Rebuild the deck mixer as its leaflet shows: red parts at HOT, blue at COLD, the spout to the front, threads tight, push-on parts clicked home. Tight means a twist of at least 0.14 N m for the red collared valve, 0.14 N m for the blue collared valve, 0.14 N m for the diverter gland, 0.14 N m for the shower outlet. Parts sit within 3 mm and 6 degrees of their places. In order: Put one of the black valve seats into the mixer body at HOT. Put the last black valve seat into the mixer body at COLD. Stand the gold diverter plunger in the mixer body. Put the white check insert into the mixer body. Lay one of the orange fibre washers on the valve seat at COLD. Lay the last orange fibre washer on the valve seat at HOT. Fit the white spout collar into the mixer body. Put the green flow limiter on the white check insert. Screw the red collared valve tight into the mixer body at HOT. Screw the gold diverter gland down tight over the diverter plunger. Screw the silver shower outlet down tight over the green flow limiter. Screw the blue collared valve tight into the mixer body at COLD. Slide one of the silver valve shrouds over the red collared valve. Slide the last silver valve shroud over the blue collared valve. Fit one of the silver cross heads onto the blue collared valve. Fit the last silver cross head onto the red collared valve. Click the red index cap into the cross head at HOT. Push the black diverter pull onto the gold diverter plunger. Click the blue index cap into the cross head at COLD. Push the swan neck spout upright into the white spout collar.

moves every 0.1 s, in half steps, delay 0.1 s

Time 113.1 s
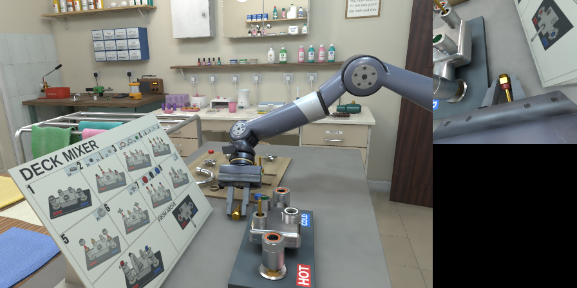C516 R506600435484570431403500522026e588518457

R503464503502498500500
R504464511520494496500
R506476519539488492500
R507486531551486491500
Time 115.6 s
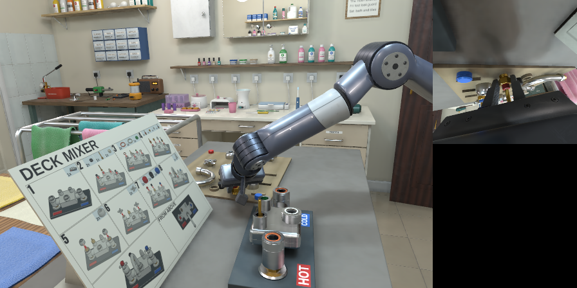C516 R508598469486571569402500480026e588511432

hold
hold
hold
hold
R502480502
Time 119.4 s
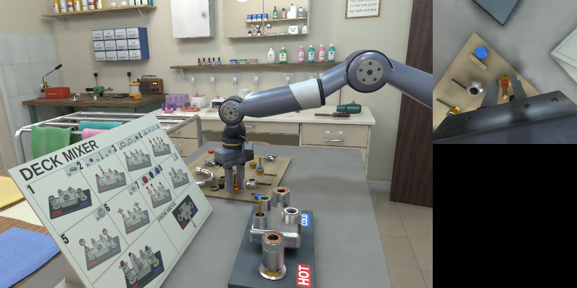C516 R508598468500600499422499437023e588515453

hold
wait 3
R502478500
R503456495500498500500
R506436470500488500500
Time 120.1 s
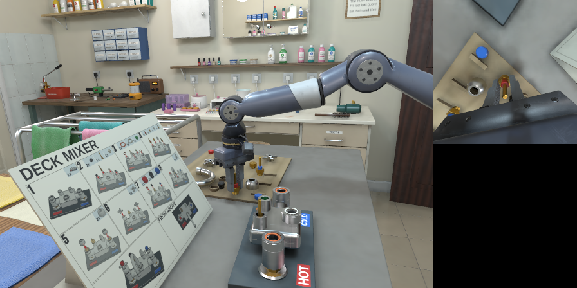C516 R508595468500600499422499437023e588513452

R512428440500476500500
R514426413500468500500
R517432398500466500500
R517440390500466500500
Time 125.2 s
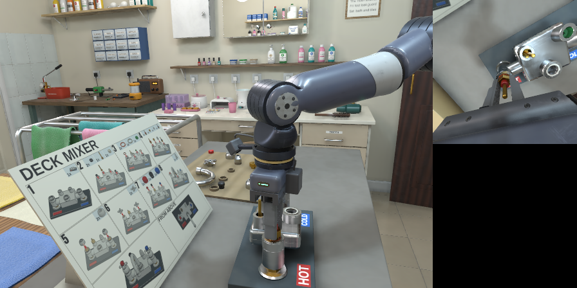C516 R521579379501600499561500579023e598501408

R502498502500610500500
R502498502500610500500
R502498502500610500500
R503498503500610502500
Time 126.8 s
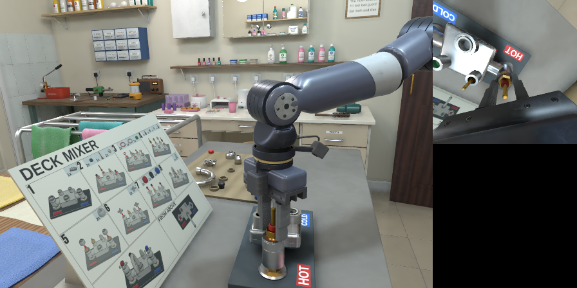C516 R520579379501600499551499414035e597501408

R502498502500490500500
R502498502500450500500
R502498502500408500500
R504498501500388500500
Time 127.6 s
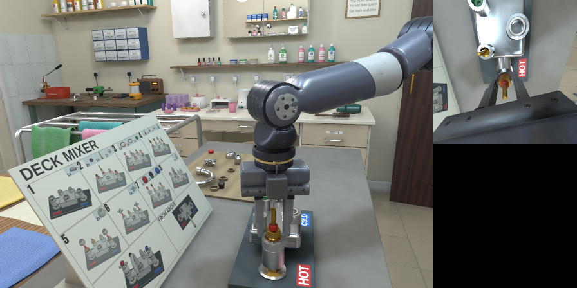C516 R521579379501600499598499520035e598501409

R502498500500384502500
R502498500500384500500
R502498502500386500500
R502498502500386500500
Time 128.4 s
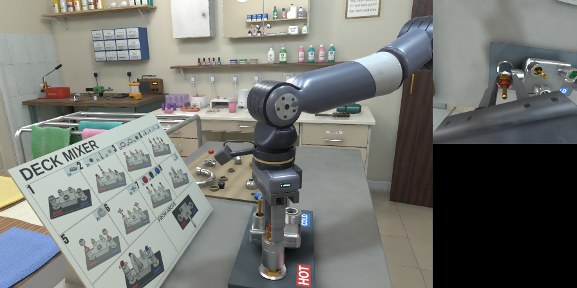C516 R520579379500600499463501593035e598501409

R502498502500386500500
R502496502500384500500
R502496502500384502500
R502498502500386502500
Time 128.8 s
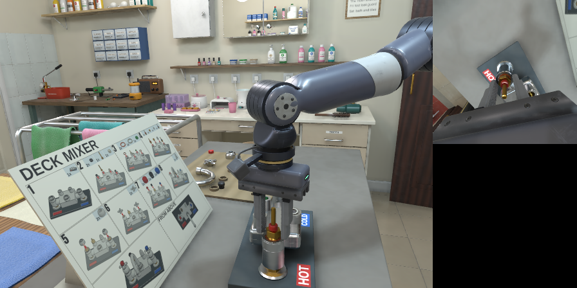C516 R520579379500600499405501531035e598501409

R504498501500386500500
R504498501500384500500
R502498502500384500500
R502498502500386500500
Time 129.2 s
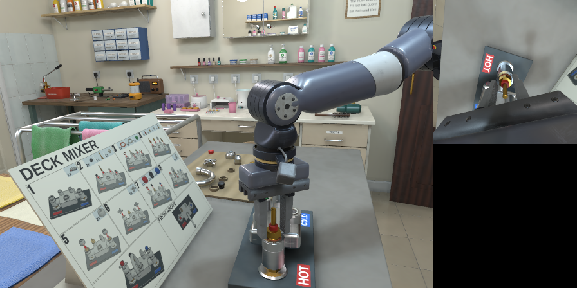C516 R521579379501600499415500448035e598501409

R502498502500392500500
R502498500500432502500
R502498500500476502500
hold
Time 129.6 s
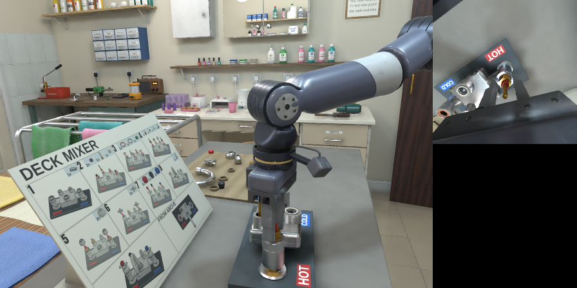C516 R521579379500600500452500412035e598501408

hold
R502498502500500500465
hold
hold
hold
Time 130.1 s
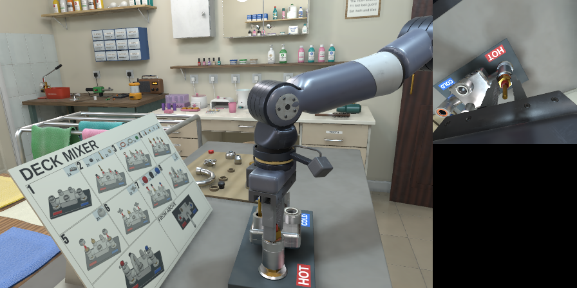C516 R521579379500600500452500412023e598501408

R502498502500510500500
R502498502500550500500
R502498502498592500500
R502498502498610500500
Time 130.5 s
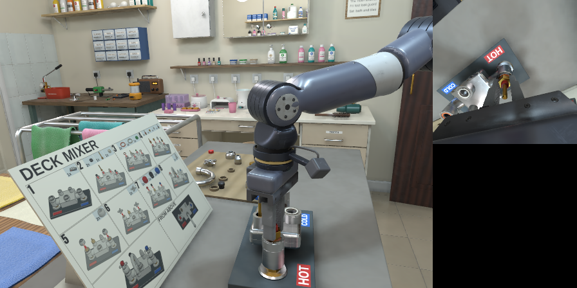C516 R521579379500600500431500427023e598501408

R502498502500616500500
R502498502500616500500
R502498502500614500500
R502498502500614500500
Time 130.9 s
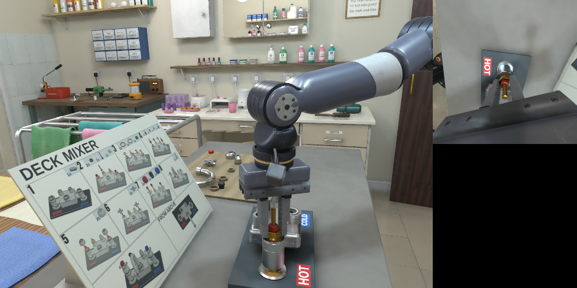C516 R521579379501600499400501506023e597501408

R502498502500614500500
R502498502500616500500
R502498502500616500500
R502498502500616500500
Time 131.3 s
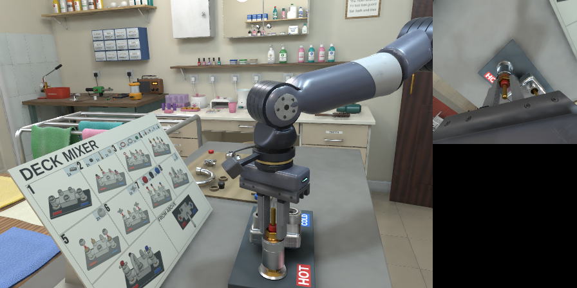C516 R521579379501600499440501580023e597501408

R502498502500616500500
R502498502500614500500
R502498502500616500500
R502498502500616500500
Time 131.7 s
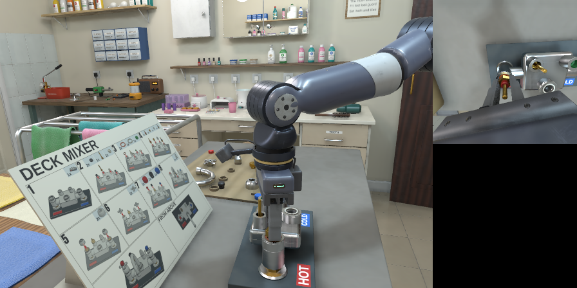C516 R520579379501600499523501597023e597501408

R502498502500614500500
R502498502500614500500
R502498502500616500500
R502498502500616500500
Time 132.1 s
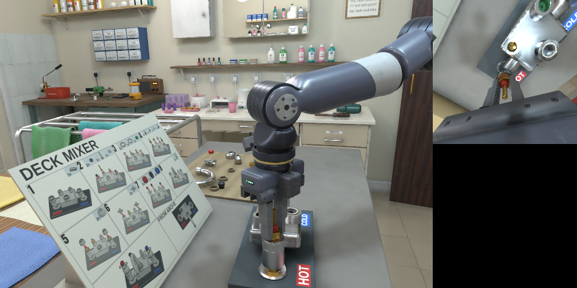C516 R521580379500600499589500546023e598501409

R502498502500616500500
R502498502500614500500
R502498502500616500500
R502498502500616500500
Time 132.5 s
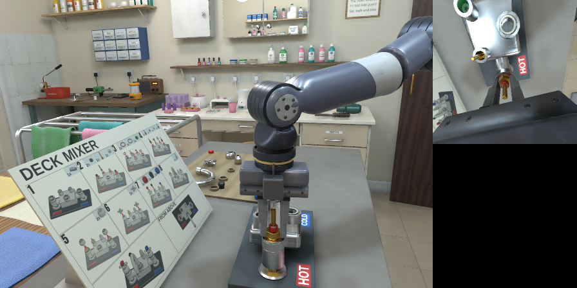C516 R521580379500600499592499461023e598501408

R502498502500608500500
R502498502500568500500
hold
hold
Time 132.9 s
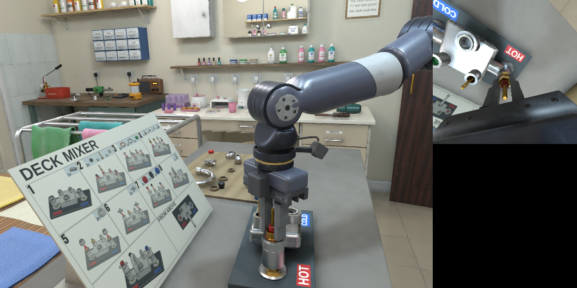C516 R521580379500600499552499414023e598501408

R502498502500500500500
hold
R502498502500500500512
hold
hold
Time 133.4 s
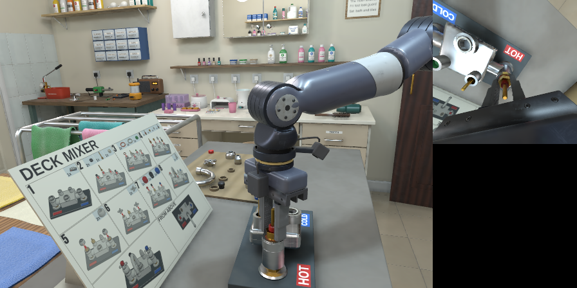C516 R521580379500600499552499414035e598501408

hold
R502498502500492500500
R502498502500452500500
R502498502500408500500
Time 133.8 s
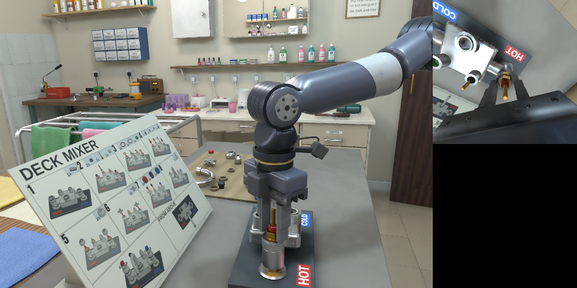C516 R521580379500600499564499423035e598501408

R502496502500388500500
R502496502500386500500
R502498502500384500500
R502498502500384500500
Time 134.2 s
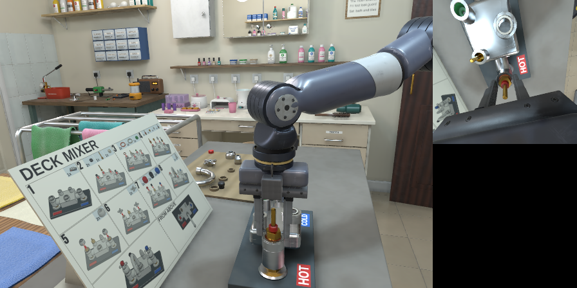C516 R521580379500600500600500498035e598501408

R504498499500384500500
R504498499500384500500
R502498502500384500500
R502498502500384500500
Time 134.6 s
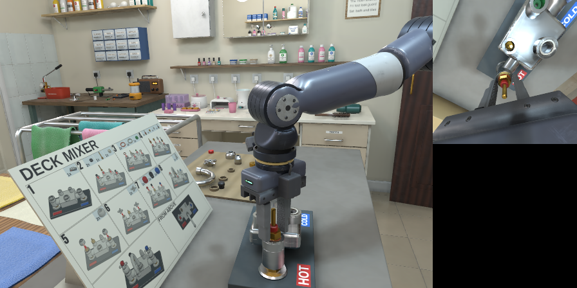C516 R521580379500600500566500575035e598501408

R502498502500384500500
R502498502500386500500
R502498502500386500500
R502498502500384500500
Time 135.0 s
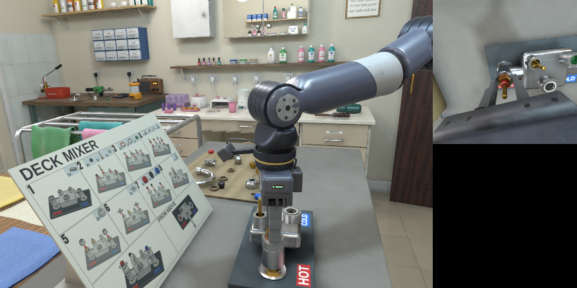C516 R521580379500600499485501599035e598501408

R502498502500384500500
R502498502500384500500
R502498502500384500500
R502498502500384500500
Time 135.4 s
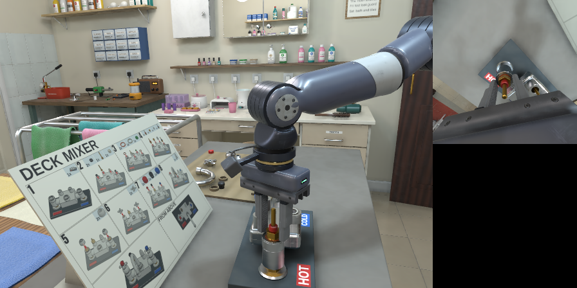C516 R521580379500600499409501542035e598501409

R502498502500384500500
R502498502500384500500
R502498502500386500500
R502496502500384502500
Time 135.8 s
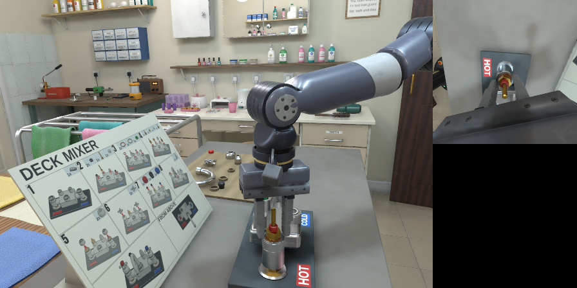C516 R521580379501600499405501468035e597501409

R502496500500384502500
R504498499500394500500
R502500502500434500500
R502498502500476500500
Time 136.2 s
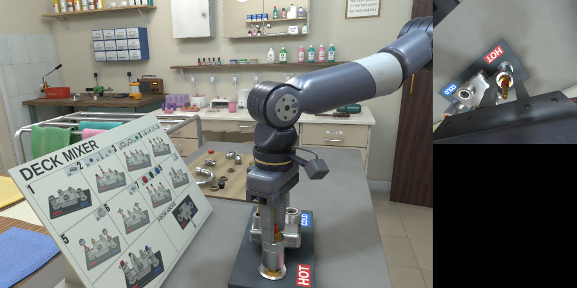C516 R521580379501600499450500413035e598501408

hold
hold
R502498502500502500465
hold
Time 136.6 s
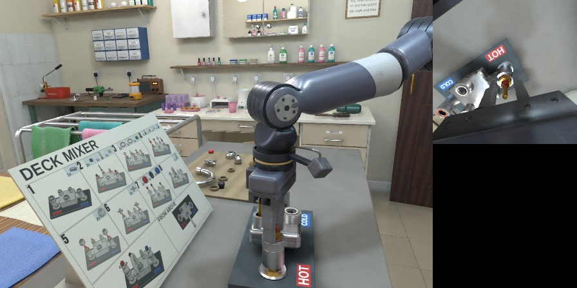C516 R521580379501600500452500412030e597501408

hold
hold
R502496502500508502500
R502496502500548502500
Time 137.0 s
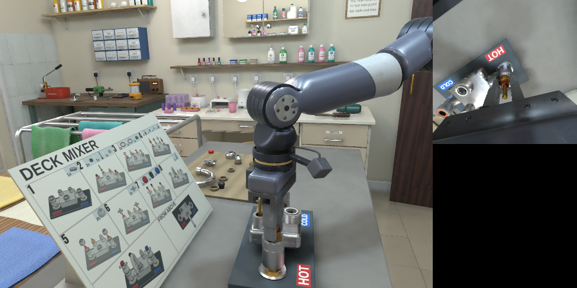C516 R521580379501600499450500414023e598501408

R502496502500592500500
R502496502500610500500
R503498503500614500500
R503498503500616500500
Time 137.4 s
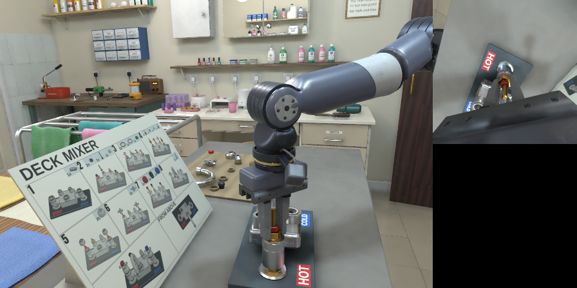C516 R521580379501600499404500472023e597501408

R503496503500616500500
R503496503500614500500
R503496503500616500500
R503496503500616500500
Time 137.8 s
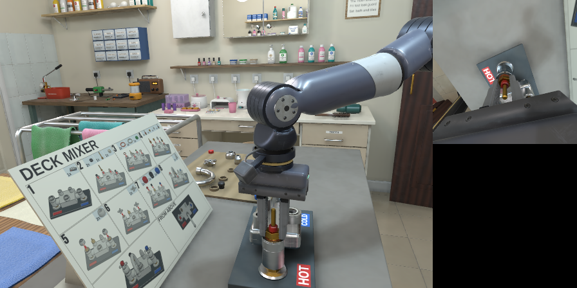C516 R521580379501600499417501556023e598501408

R503496503500616500500
R503496503500616500500
R503498503500616500500
R502498502500616500500
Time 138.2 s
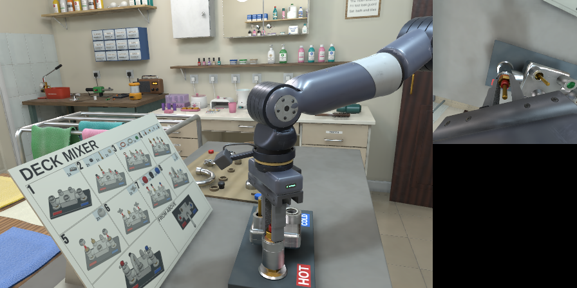C516 R520580379500600499490501600023e598501409

R502496502500616500500
R502496502500616500500
R502496502500614500500
R502496502500616500500
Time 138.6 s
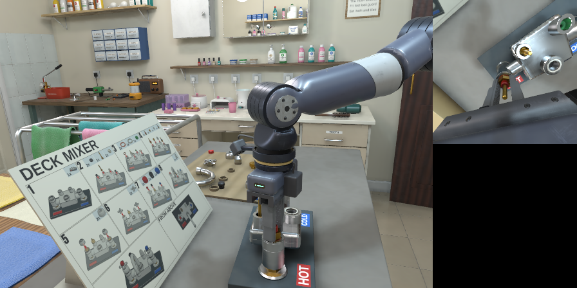C516 R520580379500600499577500564023e598501408

R502496502500616500500
R502496502500616500500
R502498502500616500500
R502498502500616500500
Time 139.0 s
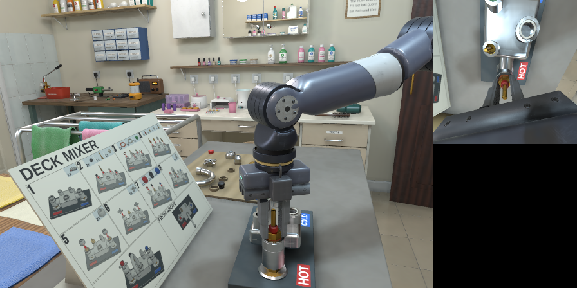C516 R521580379500600499600500492023e598501408

R502496502500614500500
R502496502500616500500
R502496502500608500500
R502496502500568500500
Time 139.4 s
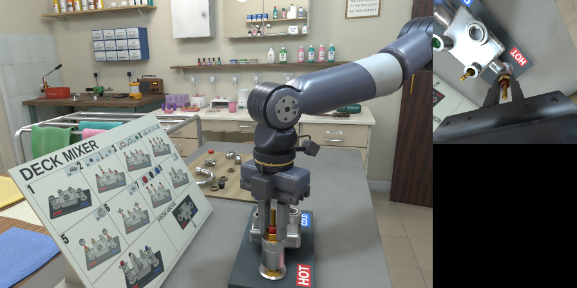C516 R521580379500600499560499420023e598501408

hold
hold
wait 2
R502496502500500500512
hold
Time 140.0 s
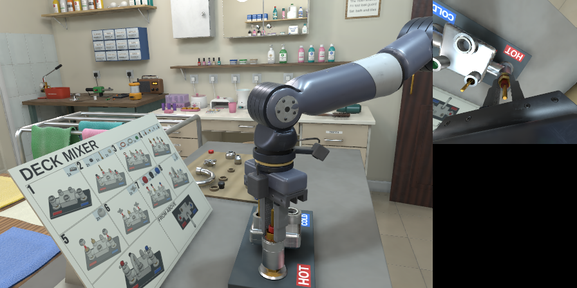C516 R521580379500600500551499414023e598501408

hold
hold
R502500502500492500500
R502498502500456500500
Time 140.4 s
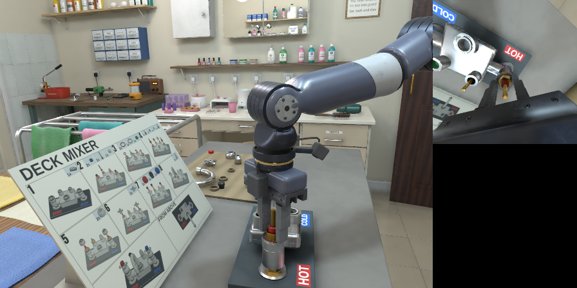C516 R521580379501600500552499414035e597501408

R502498502500418500500
R504498501498400500500
R504498501498396500500
R502498502500396500500
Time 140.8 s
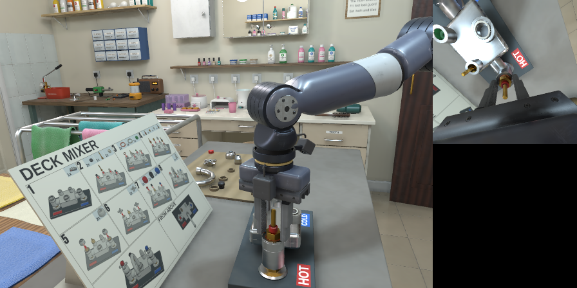C516 R521580379500600499591499460035e598501409

R502498502500398500500
R502498500500396500500
R502498502500396500500
R502498502500396500500
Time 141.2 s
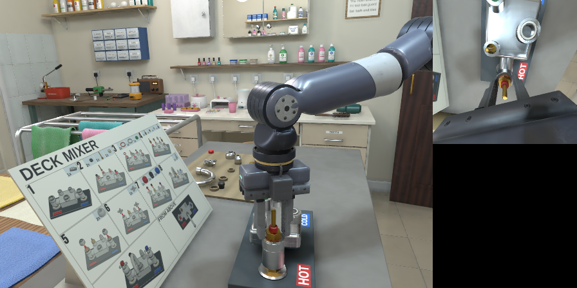C516 R521580379501600499593500536035e597501408

R502498502500396500500
R502498502500398500500
R502498502500396500500
R502498502500396500500
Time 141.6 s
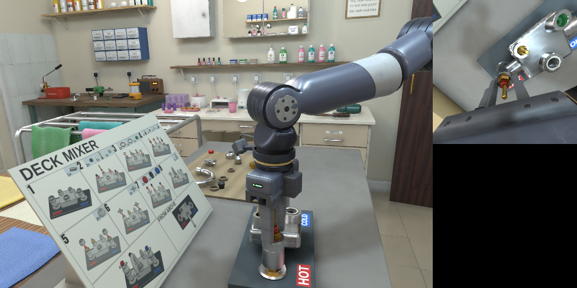C516 R521580379501600499541500591035e597501408

R502498500500396500500
R502498500500396500500
R502496502500402500500
R502496502498438500500
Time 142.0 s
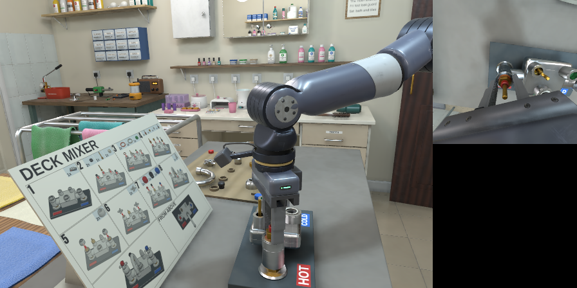C516 R521580379501600500465501594035e597501408

hold
R502498502500498500500
hold
R504498501500500500465
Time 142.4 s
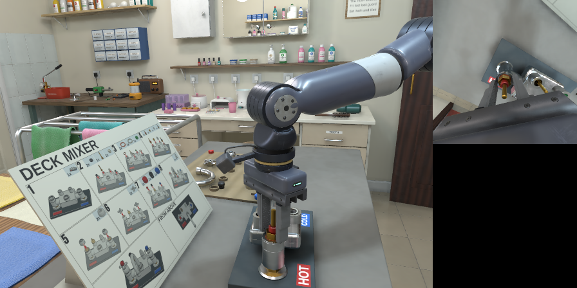C516 R521580379501600499449501586035e597501408

hold
R502498502
hold
R502498502500508502500
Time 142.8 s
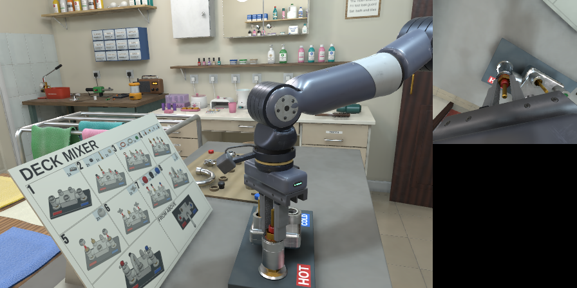C516 R521580379501600499449501586023e597501408

R502498502500544502500
R502498502500580500500
R502498502500598500500
R502498502500602500500
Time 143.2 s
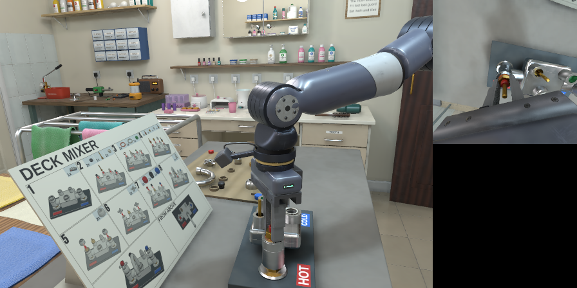C516 R521580379500600499506501600023e598501408

R502498502500602500500
R502498502500602500500
R502498502500602500500
R503498503500600500500
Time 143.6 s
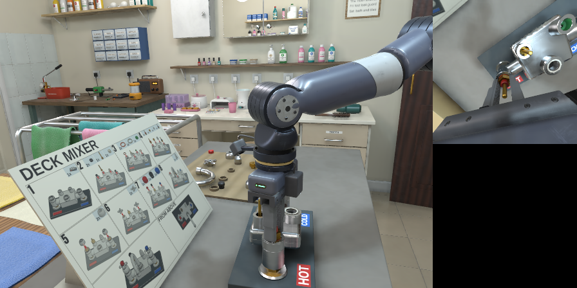C516 R521580379500600499567500574023e598501408

R503498503500602500500
R503498503500602500500
R503498503500600500500
R503498503500600500500
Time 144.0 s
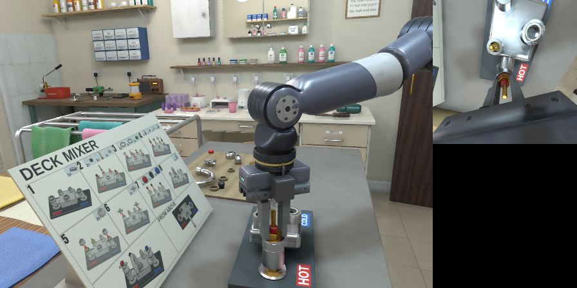C516 R521580379500600499600500498023e598501408

R503498503500602500500
R503498503500596500500
R503498503500560500500
R505498503500522500500
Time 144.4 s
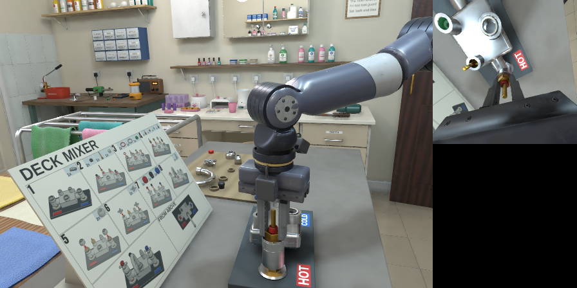C516 R521580379500600499586499449023e597501408

hold
hold
R502498502500506500510
R502498502500506500508
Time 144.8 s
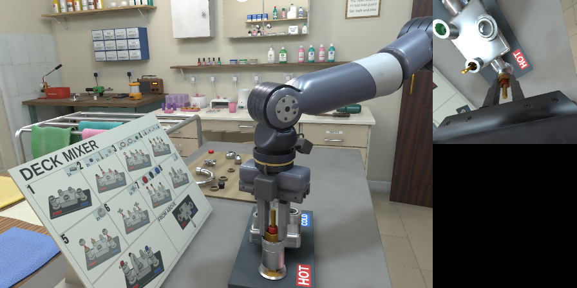C516 R521580379500600499585499447025e598501408

hold
hold
hold
hold
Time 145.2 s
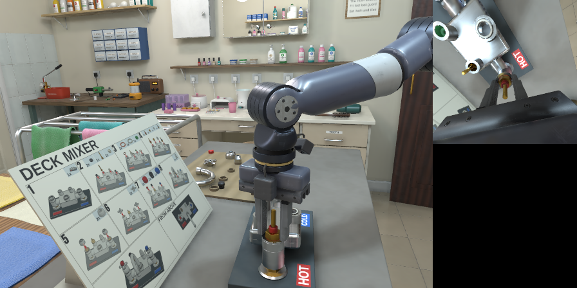C516 R521580379500600499584499445031e597501408

R502476502500500500505
R503448505500498500500
R504416520500488500500
R505402542500478500500
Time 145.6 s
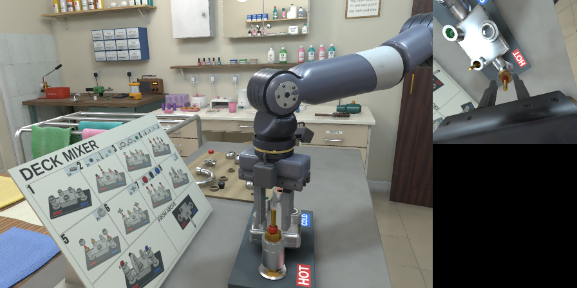C516 R521570381501600499586499449036e599498410

R504408577500468500500
R506430605500462500500
R508454621500460500500
R508474629500458500500
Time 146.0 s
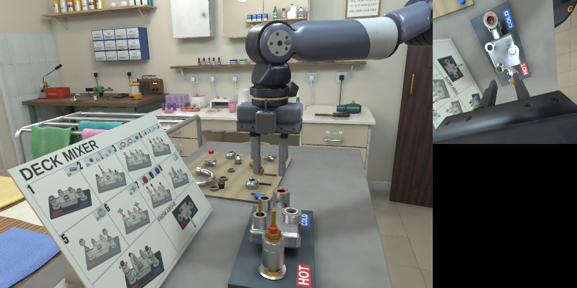C516 R521554402500600499596500474036e604488421

R508490631500458500500
R508498633500458500500
R509506635502458500500
R508512631502460500500
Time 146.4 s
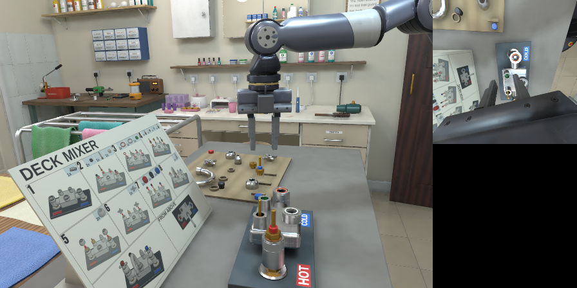C516 R523554431500600499600500505036e606483434

R507516629500460500500
R508520631500458500500
R508526631500458500500
R507530627502458500500
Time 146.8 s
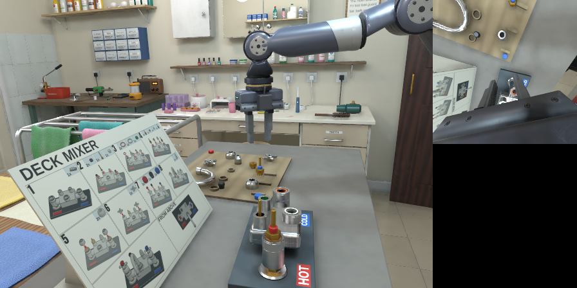C516 R523559459500600498593500536036e606485447

R509534627502458500500
R509538627500458502500
R509542625500458502500
R506546623502458500500
